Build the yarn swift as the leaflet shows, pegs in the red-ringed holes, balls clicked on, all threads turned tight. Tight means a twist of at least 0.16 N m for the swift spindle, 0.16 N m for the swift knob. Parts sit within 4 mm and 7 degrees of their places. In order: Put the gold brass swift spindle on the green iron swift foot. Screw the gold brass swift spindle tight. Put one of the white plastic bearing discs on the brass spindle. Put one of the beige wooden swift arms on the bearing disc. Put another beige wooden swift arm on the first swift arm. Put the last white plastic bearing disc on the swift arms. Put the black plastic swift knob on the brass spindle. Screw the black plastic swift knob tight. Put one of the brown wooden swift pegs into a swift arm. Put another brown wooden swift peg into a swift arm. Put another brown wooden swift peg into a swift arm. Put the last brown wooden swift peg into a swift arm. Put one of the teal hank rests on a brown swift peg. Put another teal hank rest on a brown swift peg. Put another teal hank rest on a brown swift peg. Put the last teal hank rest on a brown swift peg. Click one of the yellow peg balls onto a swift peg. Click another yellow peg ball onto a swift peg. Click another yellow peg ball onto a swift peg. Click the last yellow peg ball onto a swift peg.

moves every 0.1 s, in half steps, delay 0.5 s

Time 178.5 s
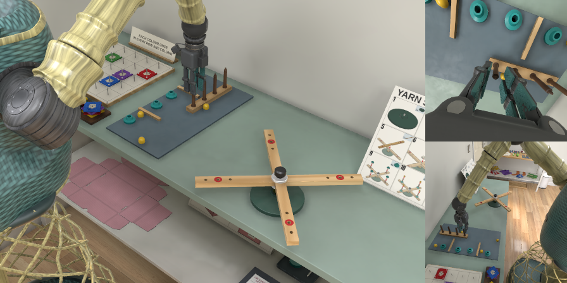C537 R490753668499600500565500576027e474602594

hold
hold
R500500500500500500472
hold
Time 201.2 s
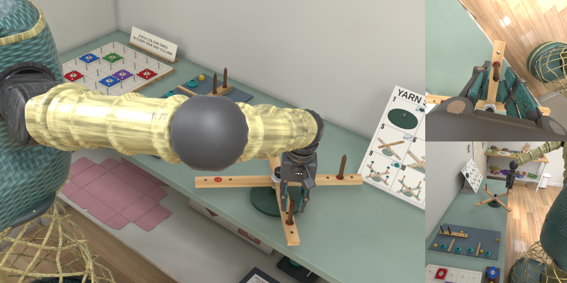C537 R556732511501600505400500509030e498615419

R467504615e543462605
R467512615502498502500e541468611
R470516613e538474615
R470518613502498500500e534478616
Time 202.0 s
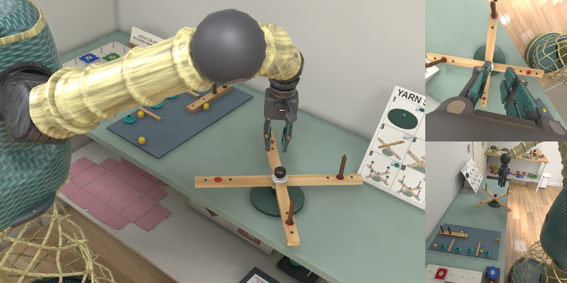C537 R546716548500600502400500507030e509598450

R469518615e514502615
R470516613e508506612
R470516613502498500500e504510610
R470518613e500516609
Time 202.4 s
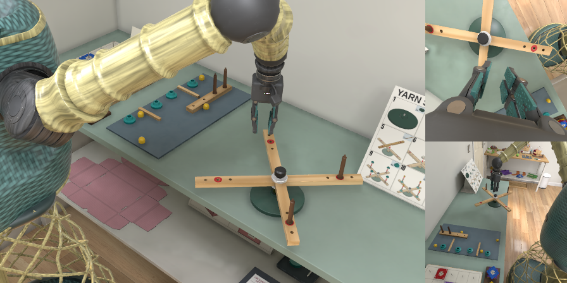C537 R539720573500600502400500506030e515593476

R470518613500498498500e497518609
R469518615e493522606
R469516615
R470518613502498500500
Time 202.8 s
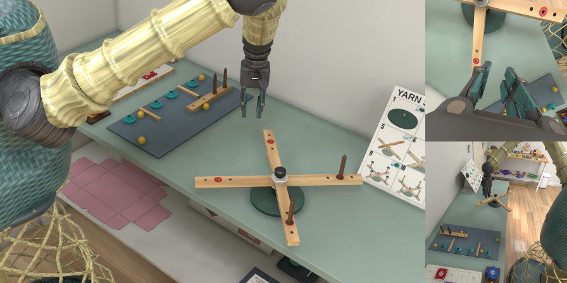C537 R532724600499600501400499505030e519594508

R470518613e486532599
R470518613e484538597
R469516615500498500500e478540596
R469518615e474544595
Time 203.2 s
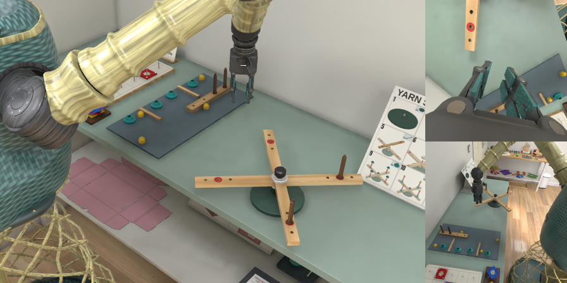C537 R526728625500600501400500503030e517598532

R469518615e472546593
R472518609e469546589
R473520603502498498500e468548582
R476524594e469552574
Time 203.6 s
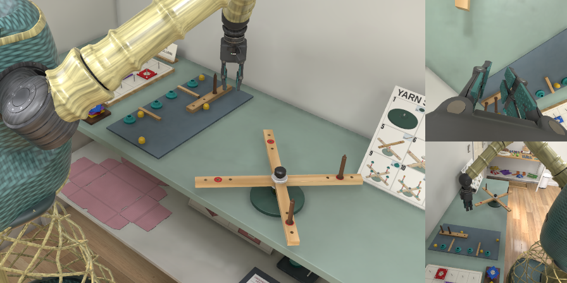C537 R519731649500600500400500502030e513606554

R481526574e473546561
R486526555e479538546
R493522533e488528529
R497518518e493520519
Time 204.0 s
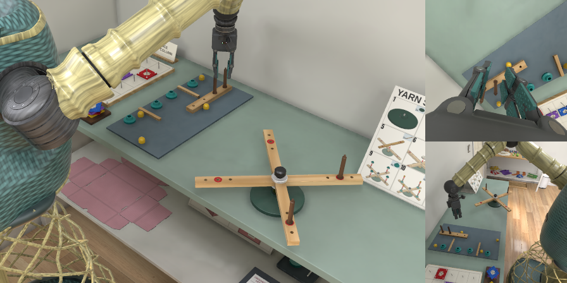C537 R514734671499600500400499502030e509614569

R501508506e499508506
hold
hold
hold
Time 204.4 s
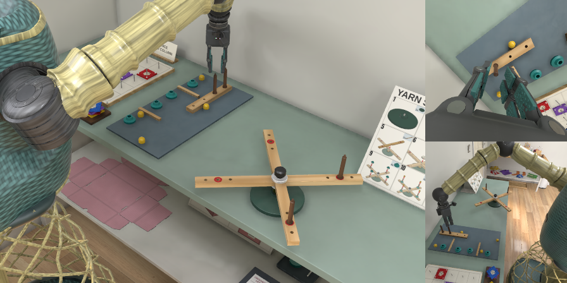C537 R509741689500600500400500501030e502626585

hold
R498526498500500500497
R498550498500500500497
R498564498
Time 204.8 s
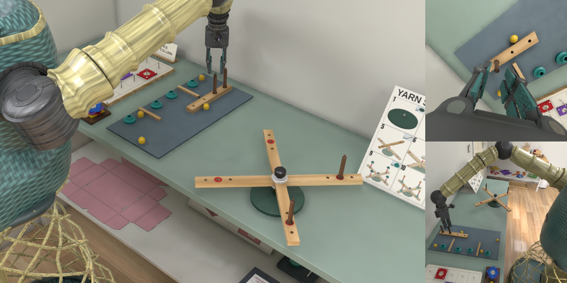C537 R509742690500600500400500501030e502627585

R500560500
R498550500e503534510
R500532500e503524507
R500518500e502512502
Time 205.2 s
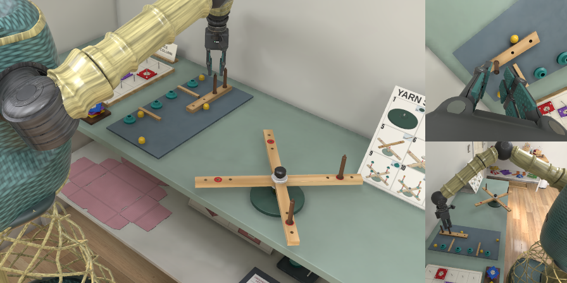C537 R509748690500600500400500501027e502630587

R500504500e502504500
hold
hold
R500500500500500500473
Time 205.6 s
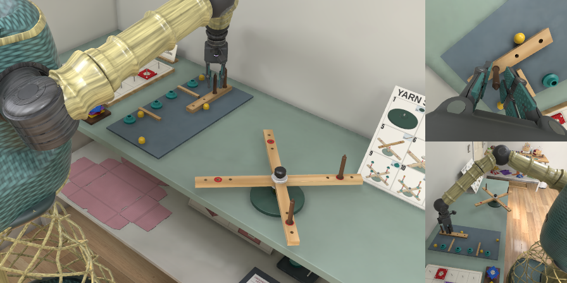C537 R509759690500600500400500501027e502636589

hold
hold
hold
hold
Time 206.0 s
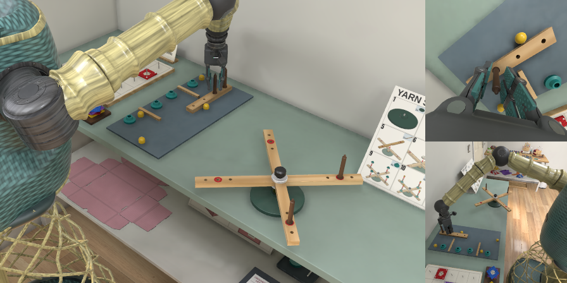C537 R509759690500600500400500501027e503637589

hold
R500480498
R503458494
R511442477
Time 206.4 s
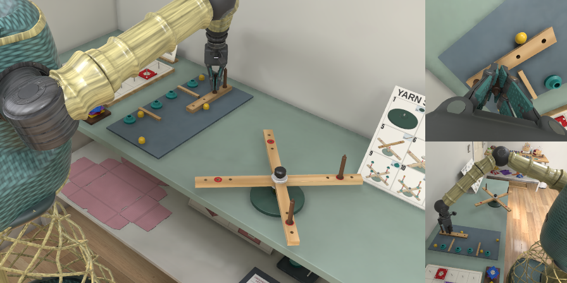C537 R509759690500600500400500501004e503637589

R520440456
R534450434e531448438
R544464415e541456427
R550476404e542458421
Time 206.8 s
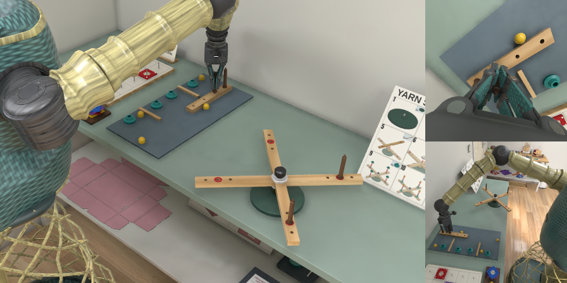C537 R509755689500600500400500501004e503634588

R550480404e537462423
R548482404e536466420
R548484404e532470420
R550486404e530474419
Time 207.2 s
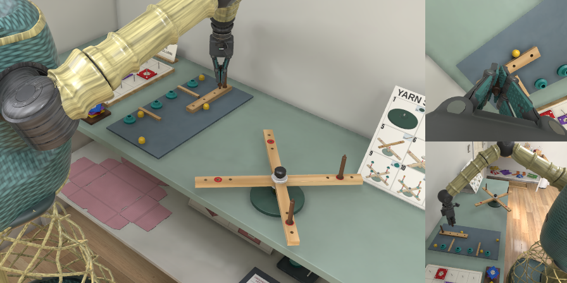C537 R514745678500600501400500501004e506624579

R550486404e528478417
R550484404e526478417
R548486406e522480416
R548486404e518482416
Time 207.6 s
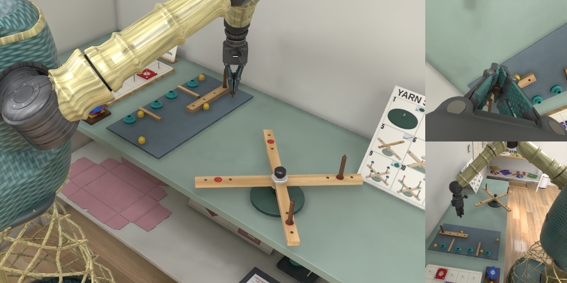C537 R526740655500600501400500501004e516614557

R548488404e516486413
R548488408498500500500e516490417
R545492413e513494423
R537502428e511500439
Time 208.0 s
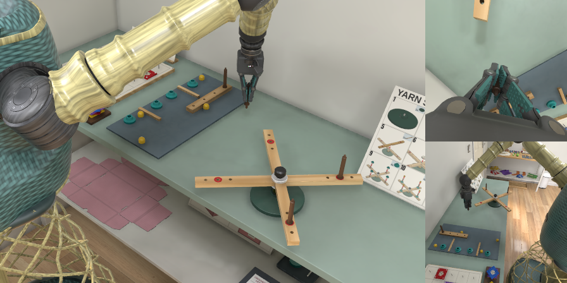C537 R537738633500600501400500501004e522609538

R528510443e509506455
R520512462
R511512479
R503506492
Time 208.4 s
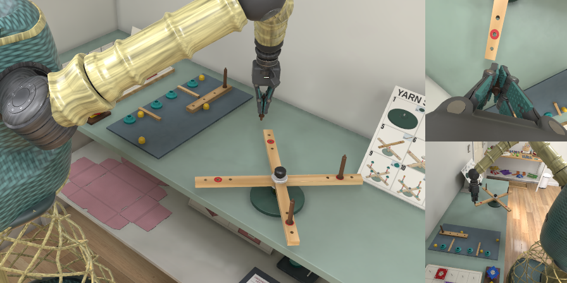C537 R547735613500600501400500501004e525606519

hold
hold
R500500500
hold
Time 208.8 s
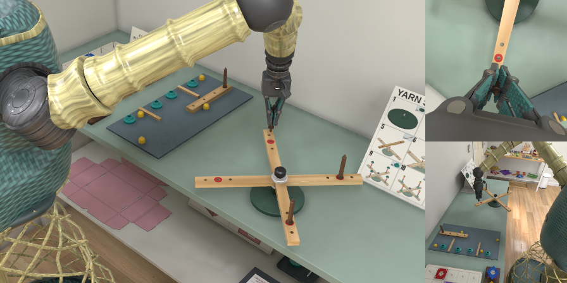C537 R552738604500600500400500501004e526607512

hold
hold
R498502488
R495506477
R495512475
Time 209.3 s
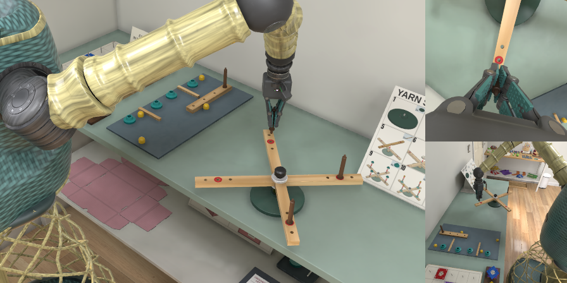C537 R552738603500600500400500501004e527607511

R498516484
R499516494
R498512500
R498508502
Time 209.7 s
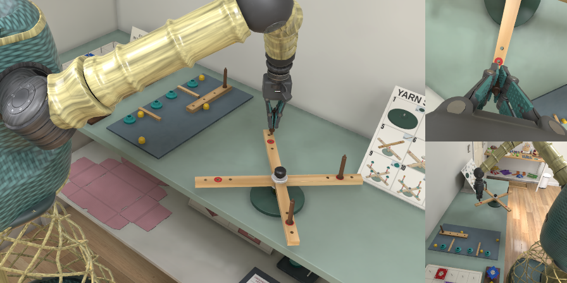C537 R552739601500600500400500501004e527607511

R500508500
R500512502496500499500
R499514504492500499500
R499516506490500499500e502508531
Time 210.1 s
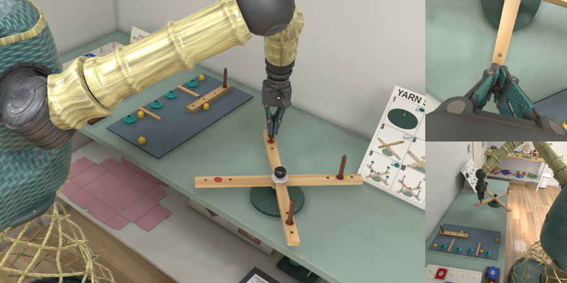C537 R551742598500600500400500501004e527608509

R499516506490500499500
R500516502
R500516500498500500500
R500518498
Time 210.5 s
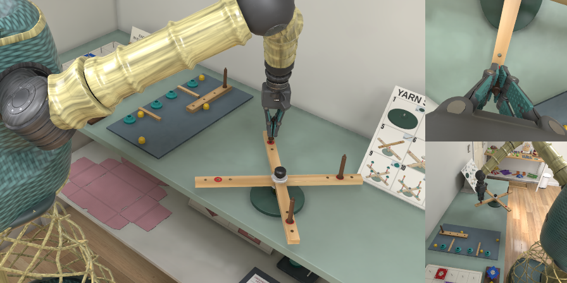C537 R551744599500600498400500501004e527609511

R500520498
R500522498
R498522498
hold
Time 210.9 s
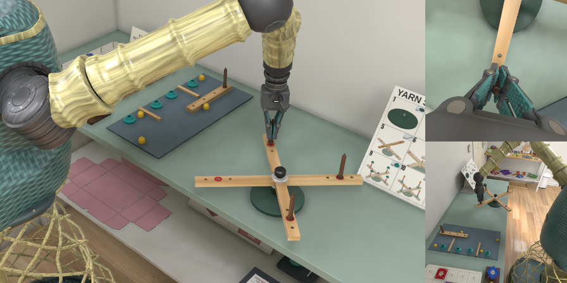C537 R551748599501600492400501501004e527610517

hold
hold
R500510500
R500504500
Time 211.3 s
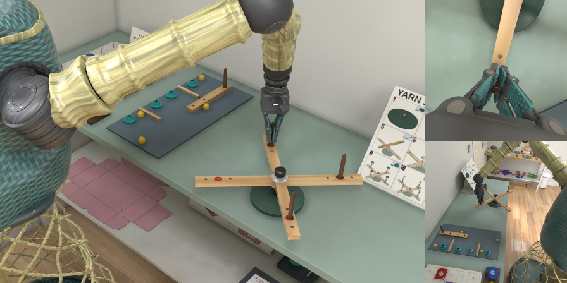C537 R551750599501600492400501501004e528612519

R500498500504500501500
R500492500508500501500
R500492500
hold
hold
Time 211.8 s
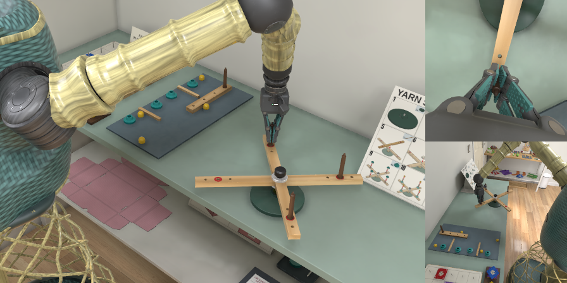C537 R551750599501600492400501501004e528611519

R498500502500500500524
hold
hold
hold
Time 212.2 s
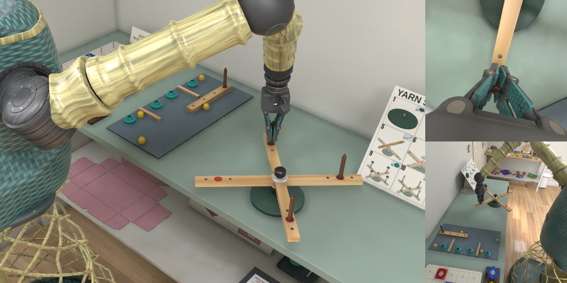C537 R551749599500600495400500501004e528611516

hold
hold
hold
hold
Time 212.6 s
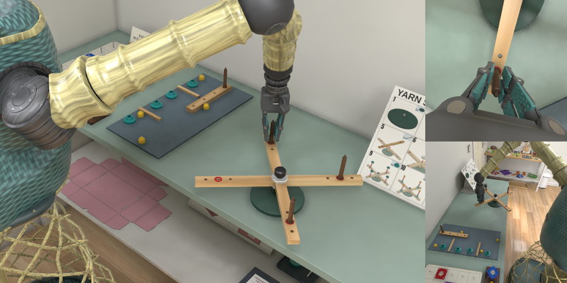C537 R551749599500600495400500501030e528611516

hold
hold
R500480500e498494488
R500456502e493482479
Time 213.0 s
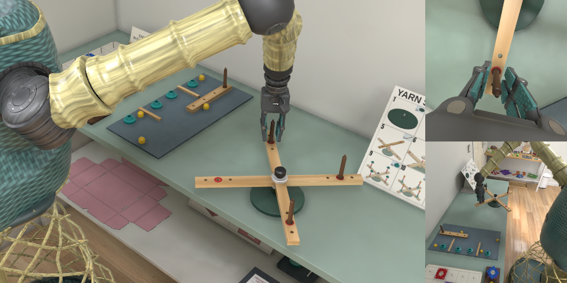C537 R551749599500600495400500501030e528611516

R497430504e486466474
R495414509e481460477
R490416529e481464493
R485432550500500500500
R475460575
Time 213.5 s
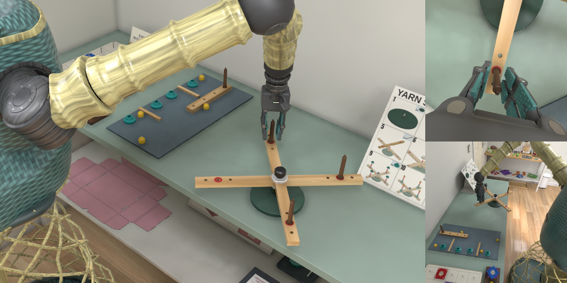C537 R551744599500600495400500501030e527609513

R468482594502500500500
R465500600e491512579
R465508600e492520584
R465512600e489522587
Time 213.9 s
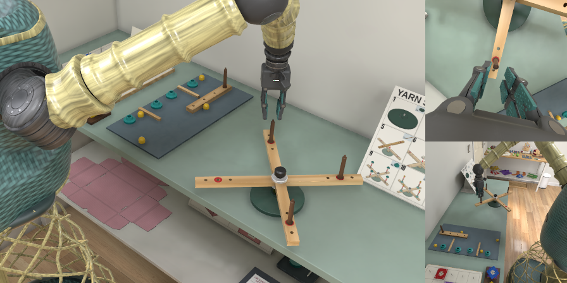C537 R549727605500600496400500501030e523601512

R465516602e486524587
R465518602502500500500e484528585
R465516600504500501500e482530582
R465516600e478530582
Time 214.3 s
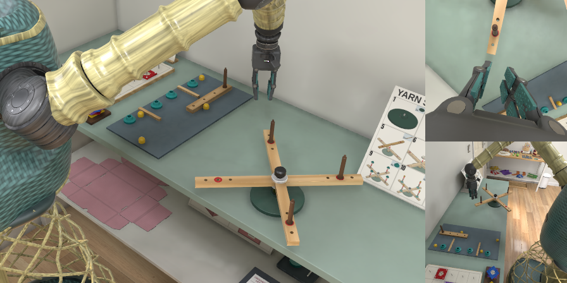C537 R543725626500600496400500501030e521603530

R465516600e476536583
R465516602502500498500e474538581
R467518600e470542581
R467518600504500499500e467542578
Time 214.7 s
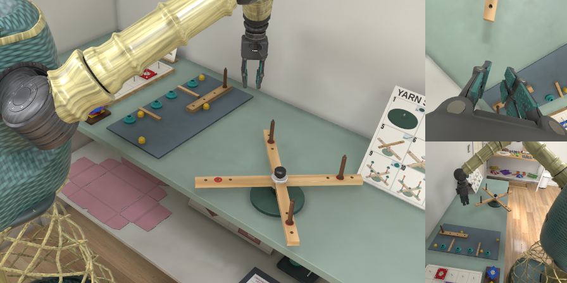C537 R536729648500600497400500501030e517609549

R467518600e465548578
R468520596e463552575
R469522589
R475526573
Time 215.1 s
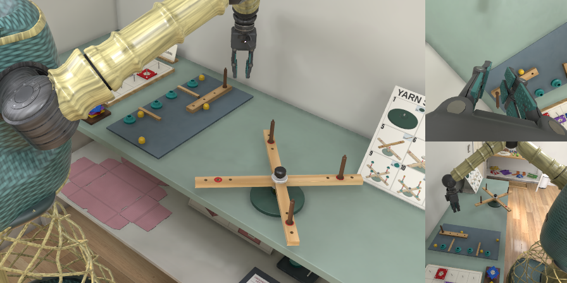C537 R529732668500600498400500501030e513615563

R482528556
R489524535
R495516520
R499508506502500500500
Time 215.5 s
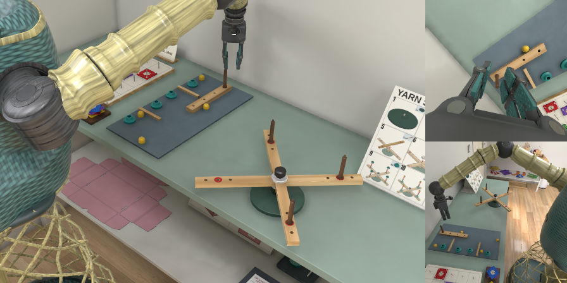C537 R522736689500600499400500501030e506626581

hold
hold
hold
R500524500502500498497
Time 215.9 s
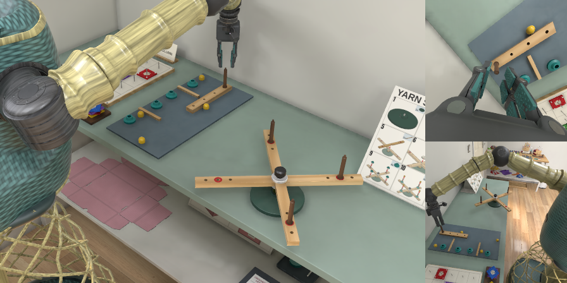C537 R519742700500600499400500501030e499636592

R498550500502500500497
R498564500500500500500e505542509
R500562502
R498550500
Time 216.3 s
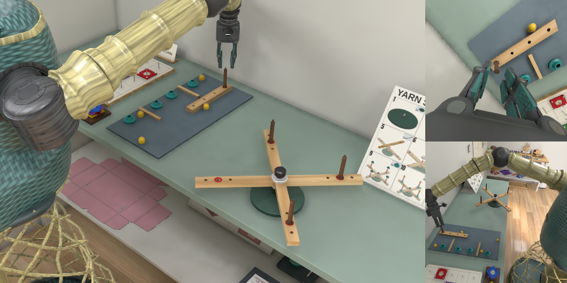C537 R519742701500600500400500501030e499637593

R498534500
R500516500
hold
hold
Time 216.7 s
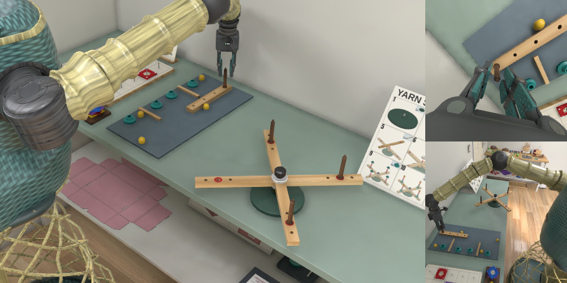C537 R519753701500600500400500501027e499642594

hold
hold
R500500500500500500473
hold
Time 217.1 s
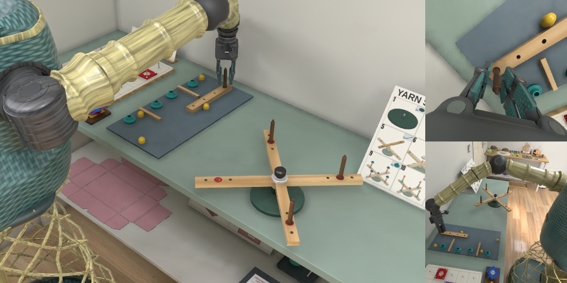C537 R518759701500600500400500501027e499647595

hold
hold
R500498500
hold
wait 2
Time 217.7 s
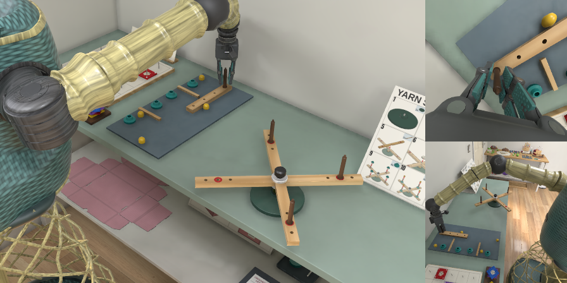C537 R518759701500600500400500501006e499647595

R500480498
R499460494
R497444475
R497442451e524434457
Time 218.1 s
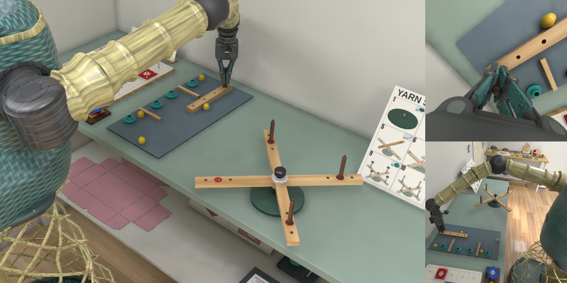C537 R518759701500600500400500501004e499647595

R497452423
R496468402
R495478394
R495484392e533438424
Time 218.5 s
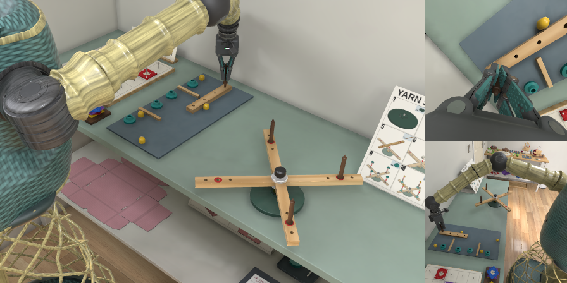C537 R518754700500600500400500501004e500644594

R494488390e529442421
R496490388e523446424
R496490388e521448424
R494488390e517452426
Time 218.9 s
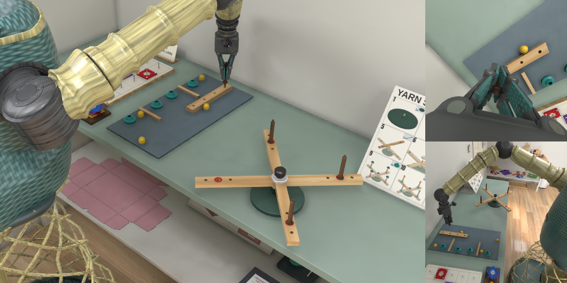C537 R517744679501600501400501501004e507623578

R494490390e513452425
R494492390e511456425
R496490388e509458424
R496490390e507462422
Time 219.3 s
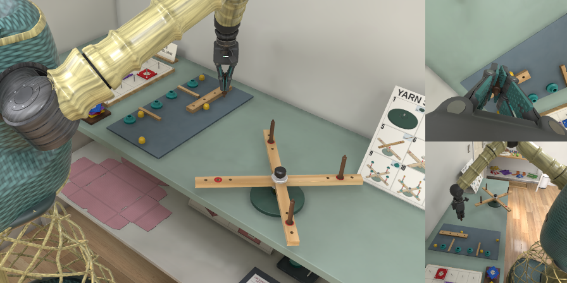C537 R516742656501600501400501501004e512610561

R496490390e505464422
R496492390e503466422
R495490392e499468421
R494490390e498470419
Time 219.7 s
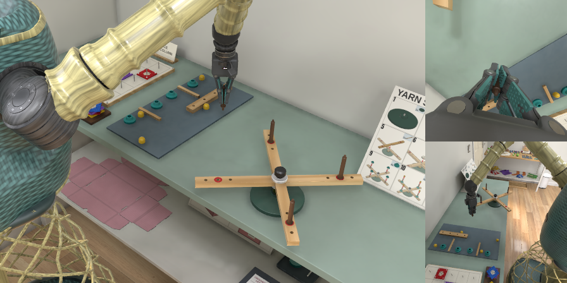C537 R515740635501600501400501500004e514602548

R495490392e496472417
R496490390e494474414
R496490390e490476414
R495492392e488478413
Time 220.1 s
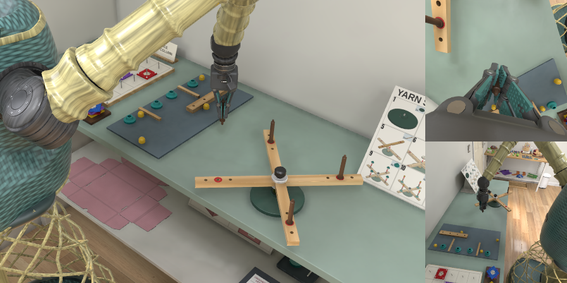C537 R513738611501600501400501500004e514594531

R494494398e488484415
R496498404e487488421
R498506417e489494438
R497514435e494498459
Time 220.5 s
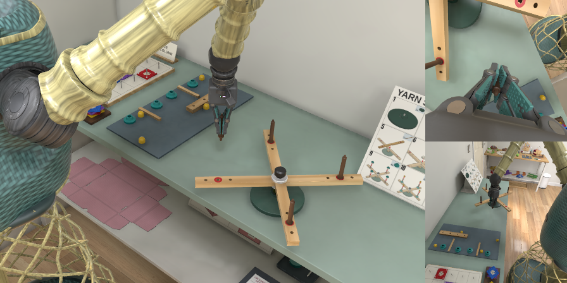C537 R512736587500600501400500500004e513587512

R500516460
R499512478
R499506492
hold
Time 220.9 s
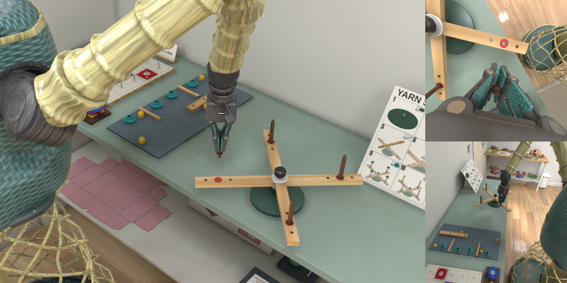C537 R511735566500600501400500500004e510583493

hold
hold
hold
R500502488
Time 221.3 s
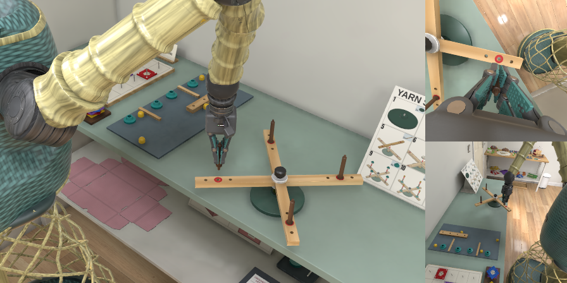C537 R510738557500600500400500500004e510583487

R498506473
R498514473
R498518484
R499516494
R500510500
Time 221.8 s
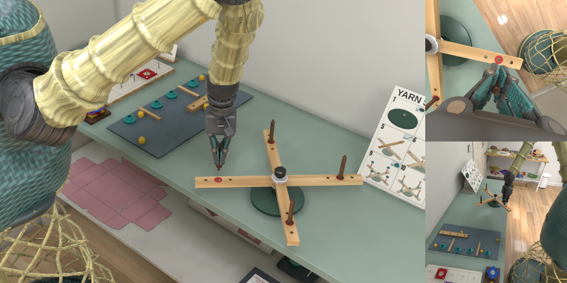C537 R510739556500600500400500500004e509583486

R498508500
R498510500e507508507
R498514500501500496500e503500521
R498514500499500492500e496490540
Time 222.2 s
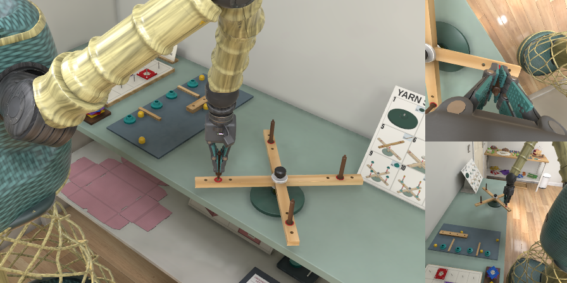C537 R510742552500600500400500500004e510584486

R496514501499500490500e493486551
R494514501501500490500e493490549
R496516499501500494500
R498518500
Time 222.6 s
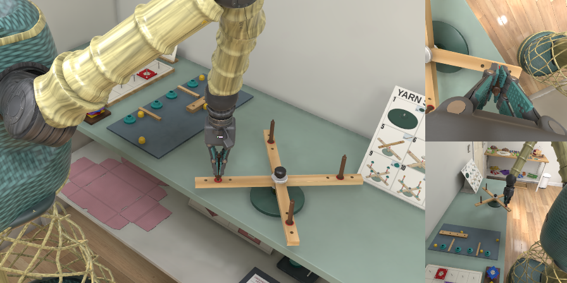C537 R510744552501600500400501500004e511585489

R500518500
R500518500
R500518500
R502518500
